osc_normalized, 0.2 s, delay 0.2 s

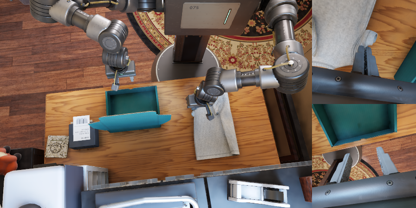R 387 -341 216, -1 0 -100, 13 -99 0, 51. L 462 -32 69, 2 -14 -99, 13 -98 14, 3. Base. Camera 777 -174 1160, -29 -3 -96, -2 100 -3

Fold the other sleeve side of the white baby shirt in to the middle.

[0.000, 0.000, 0.000, 0.000, 0.000, 0.000, 0.07, -0.015, 0.109, 0.013, -0.050, 0.000, 0.000, 0.97, 0.000, 0.000, 0.000]
